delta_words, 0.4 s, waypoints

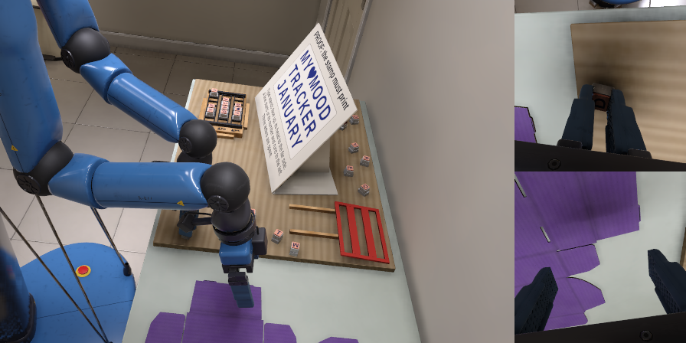R 71 712 506, 26 97 -2, 8 0 100, 94. L -54 797 684, -4 99 -15, 26 16 95, 17. Base. Camera 839, 8 67 74, 99 -12 0

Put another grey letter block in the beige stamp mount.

R right 0 L right 2 up 35 away 12 cw 2 close 17
